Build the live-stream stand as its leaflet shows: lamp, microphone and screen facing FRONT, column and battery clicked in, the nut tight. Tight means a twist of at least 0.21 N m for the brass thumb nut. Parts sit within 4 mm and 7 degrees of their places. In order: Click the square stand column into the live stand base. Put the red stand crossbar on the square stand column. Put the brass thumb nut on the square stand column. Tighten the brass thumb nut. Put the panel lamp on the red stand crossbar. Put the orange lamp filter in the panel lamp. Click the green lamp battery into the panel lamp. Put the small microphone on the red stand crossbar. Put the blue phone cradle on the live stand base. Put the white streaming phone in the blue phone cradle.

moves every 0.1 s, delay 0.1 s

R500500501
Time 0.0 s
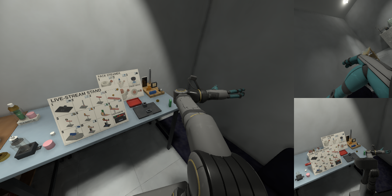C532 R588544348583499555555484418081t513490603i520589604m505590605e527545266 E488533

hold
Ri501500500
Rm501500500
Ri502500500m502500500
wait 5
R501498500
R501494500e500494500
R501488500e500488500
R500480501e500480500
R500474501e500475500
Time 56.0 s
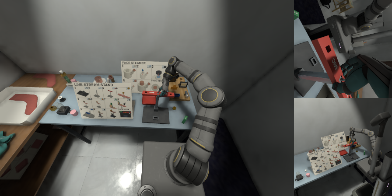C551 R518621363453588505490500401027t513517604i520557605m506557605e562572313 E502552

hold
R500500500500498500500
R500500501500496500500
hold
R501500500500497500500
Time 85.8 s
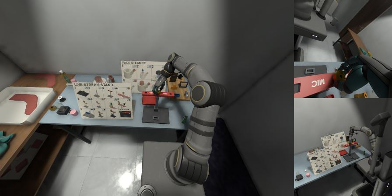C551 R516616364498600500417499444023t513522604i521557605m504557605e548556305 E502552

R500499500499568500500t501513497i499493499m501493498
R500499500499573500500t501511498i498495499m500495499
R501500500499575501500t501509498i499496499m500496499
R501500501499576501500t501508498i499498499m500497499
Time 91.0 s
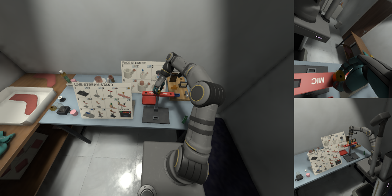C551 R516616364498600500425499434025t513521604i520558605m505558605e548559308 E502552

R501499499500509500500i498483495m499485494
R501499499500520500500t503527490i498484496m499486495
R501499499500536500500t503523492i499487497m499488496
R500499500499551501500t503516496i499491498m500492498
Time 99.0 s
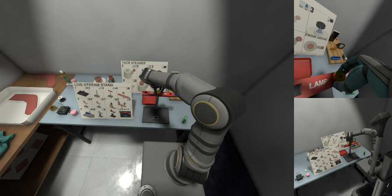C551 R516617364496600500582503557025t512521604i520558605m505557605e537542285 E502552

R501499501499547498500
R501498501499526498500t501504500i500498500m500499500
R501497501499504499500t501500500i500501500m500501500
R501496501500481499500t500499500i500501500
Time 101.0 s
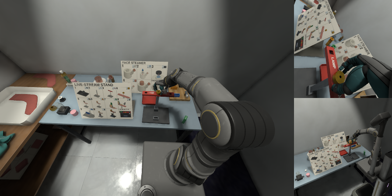C551 R516616364499600499432500573038t513514605i520564606m506564606e538539273 E502552

R500499501502423501500
R501500500501423501500
R502500500501426500500
R503501500500431500500t500502500i500498500m500498500
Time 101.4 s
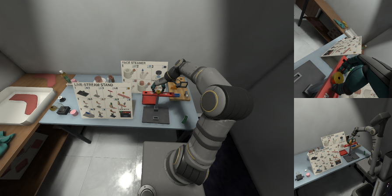C551 R515615364498600501400498498038t513514605i520564606m506564606e547546290 E502552

R502502500500442500500t500506500i500494500m500494500
R502504500500455500500
R501504500500472500500t500506500i500494500m500494500
R501502500500485499500t500502499i500498499m500498499
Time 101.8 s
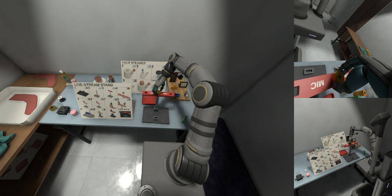C551 R516616364498600500417498444030t513518605i520560606m506560606e549556305 E502552

Rt501512497i499494499m499495498
Rt502522493i498490497m499490496
Rt502527490i498487496m499488495
Rt502525491
R500500500500502500500i498487496m500488495
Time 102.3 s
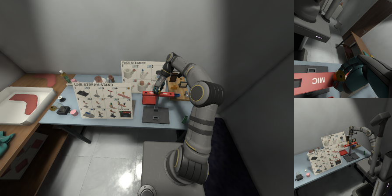C551 R516617364498600500425499434024t514521604i520557605m505557605e548559308 E502552

R500500500500509500500t501523492m500489496
R500500500500520500500t500521493i499489497
R500500500500536501500t500518495i499491498m500491498
R500500500499551501500t500515496i499492498m500493498
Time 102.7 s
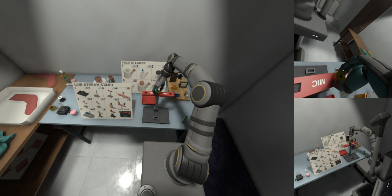C551 R516617364499600500418499443023t513521604i520557605m505557605e548557306 E502552

R500499500499563501500t500512497i499494499m500494498
R500500501498571500500t500510498i499495499m500496499
R500500501499575500500t500508498i499497499m500497499
R501500501499576500500
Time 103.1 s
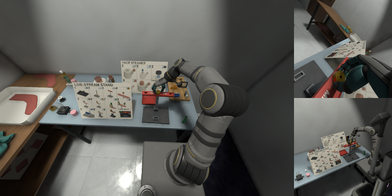C551 R516617364499600500400499507025t512520604i520556605m505557605e548548294 E502552

R501500501499576500500
R502500501499573501500t502515497i499495499m500495498
R502500501500565501500t503521494i499492498m500491497
R502500501500556501500t504523493i499490497m500490496
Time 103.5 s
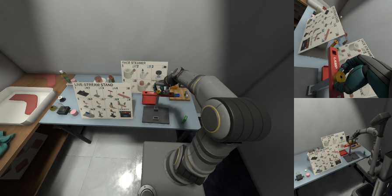C551 R516617364499600499437500577024t511520604i520557605m505557605e539540276 E502552

R501500501500549500500t503521494
R501500501500545500500t503519495i498491498m500490497
R500500501500544500500t502517495m500491497
R501500501500544501500t502515496i498493498m500493498
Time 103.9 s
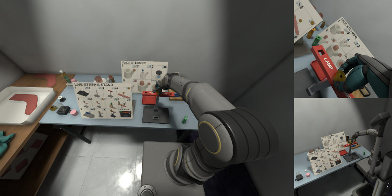C551 R516617364499600499486501599023t512521604i521557605m506558605e535539268 E502552

R501500501500547500500t502512497i499494498m499494498
R501500501500555500500t502510498i499494499
R502499502500562499500t502509498i499494499m500494499
R502499502500566499500t502511497i499493498m500492498e513511552
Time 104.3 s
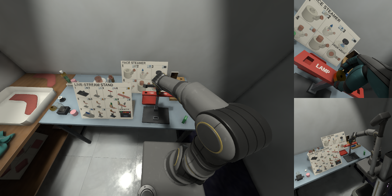C551 R516617364498600499537502593024t512521604i520558605m505558605e534539270 E502552

R502499501500564499500t502512497
R502499501500553499500t502512497m500493498
R502499500500538499500t502508498i499496499m500496498
R501498500500515499500t501503500i500499500m500499500
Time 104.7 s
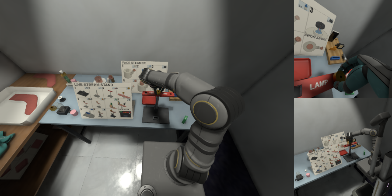C551 R516617364498600501586502551024t512521604i521556605m506558605e537543285 E502552

R501496500500493500500t500499500i500501500m500501500
R501496500500470500500i500502500m500502500
R501497499500453500500t500499500i500503500m500502500
R501499499500441500500t500498500i500503500m500503500
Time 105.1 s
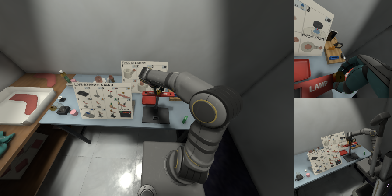C551 R516616364498600501582501558028t512518605i521558605m506559605e537543286 E502552

R501500499500435500500t500495500i500505500m500505500
R501500500501438500500t500496500i500505500
R502499501503445500500
R502498502503451500500i499502500
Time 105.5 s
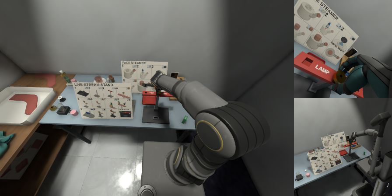C551 R516616364498600498528503596037t512514605i521564605m506564605e534539271 E502552

R502498502503454501500
R502498502502455501500
R502498503502454501500
R501498503502451500500
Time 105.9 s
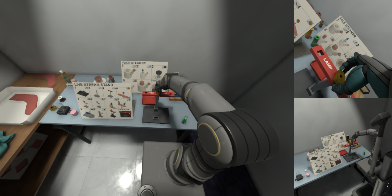C551 R516616364499600499478501597038t512514605i520565605m506565605e534539267 E502552

R500499502502442501500
R499499502503433501500
R500499502503426501500
R501499501502424501500
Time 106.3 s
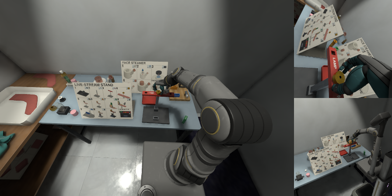C551 R516616364499600499425500566038t512514605i520565605m506565605e539540275 E502552

R501500500501423501500
R501500500501424501500
R502501500501428501500
R502501500501435500500t501505500i500497500m500496500
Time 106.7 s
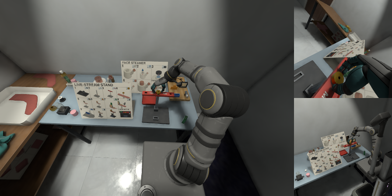C551 R515616364498600501401498488038t512514605i520565605m506565605e547547293 E502552

R502503500500449500500t501506500i500496500m500495500
R501504500500463499500i500496500m500495500
R501503500500479499500t500502500i500496500m500495500
Rt500499500i500496500
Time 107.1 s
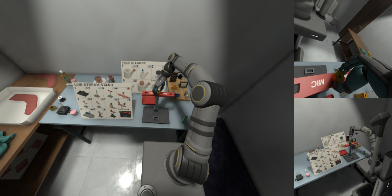C551 R516616364498600500420498441030t513518605i520561605m506560605e548557306 E502552

Rt500502500i500500501m500499500
Rt501514497i500496499m500495498
R501500500t501519495i499494498m499493497
Rm499492497
Rt502517495i499493498m499492497
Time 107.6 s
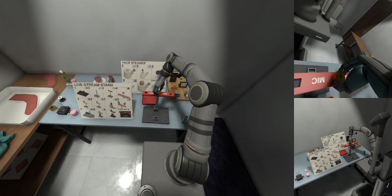C551 R516617364498600501425499434025t513520605i520558605m506558605e547558308 E502552

R500500499500502500500t503523492i499490498m500489496
R500499499500509500500t503525491i499489497m500488495
R500499499499520500500t504528489i499487496m500487494
R500499499499536501500t504531486i498486495m500485493
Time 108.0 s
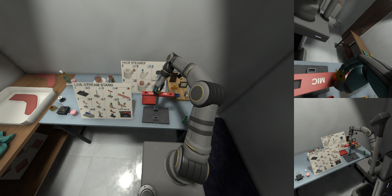C551 R516617364499600500424499435023t512522604i520558605m505557605e548558307 E502552

R500499499499551501500t505535484i498484495m499483493
R500499499499563501500t505535483
R500499499499570500500
R500499500499574500500t505534484m500485493
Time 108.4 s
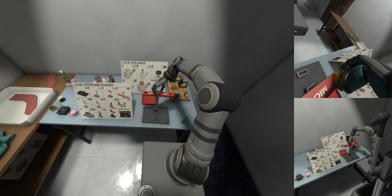C551 R516617364498600500401498485022t512522604i520557605m504556604e548551298 E502552

R500499500499576500500t505533485i498486495
R500499500499576501500t505531486m501487494
R500500500499574501500t505529488i498488496m501488495
R500500500499565501500t504528488
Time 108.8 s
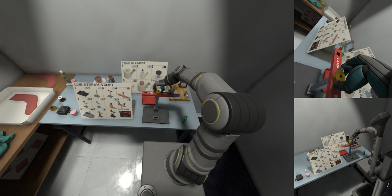C551 R516617364499600500415499553022t512522604i519557605m504556604e541541280 E502552

R500500500500557501500t504527489
R500500500500550500500t505527489m500488495
R500499500500546500500
R500499501500545500500t507528488m500486494
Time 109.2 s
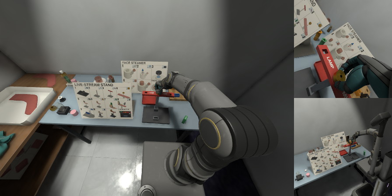C551 R516617364499600499473501596022t510522604i519557605m505557605e536539269 E502552

R500499501500544500500t508529488i499486496m500485494
R501500501500547500500t509530487m500484493
R501500501500553500500
R502499502501556499500
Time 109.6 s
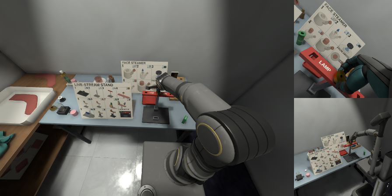C551 R516617364498600498513502599022t507523603i521557605m505558605e534539268 E502552

R502498502501553499500t513529488
R502498501501545499500e509508536
R502498501501537499500t517527489i496489496
R502499500500528499500t519526490m498484494
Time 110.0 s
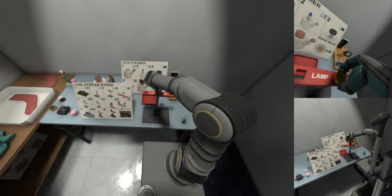C551 R516617364498600500564502577021t503524603i522555604m506558605e536540277 E502552

R502499500500518499500t520525490i496490497m498485494
R503499499t516526490i497492497
Rt512528488i498491497m499483493
Rt512529488m499482493
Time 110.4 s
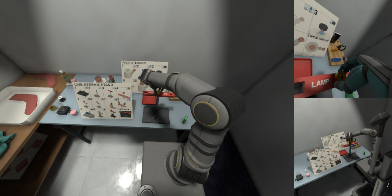C551 R516617364499600501580501560023t511522604i520555604m505559605e538542284 E502552

Rt512530487i497490497
Rt510525490i498492497m499485494
R503499498t504510498i499497499m499494498
Rt500499500i500501500m500501500
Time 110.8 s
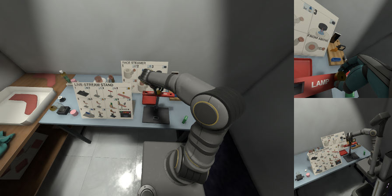C551 R516617364499600501580501560023t512522604i521555604m506559605e538542284 E502552

Rt500499500
R502499498500501501500t500499500i500501500m500502500
Rt500499500i500501500m500502500
R500498500t500495500i500504500m500505500
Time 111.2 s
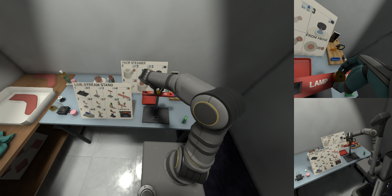C551 R516617364499600500581501559028t512519604i521558605m506561605e537542284 E502552

R500492500t501490500i499511500m500509500
R501483500t501492500i499511500m500506500
R501477500i499506500
R501476500
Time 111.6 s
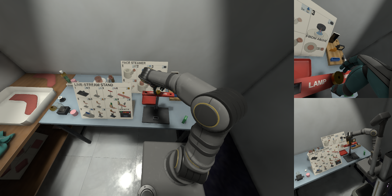C551 R516615364498600501581501559044t512512604i520567605m506568605e537542283 E502552

R501481500
hold
hold
hold
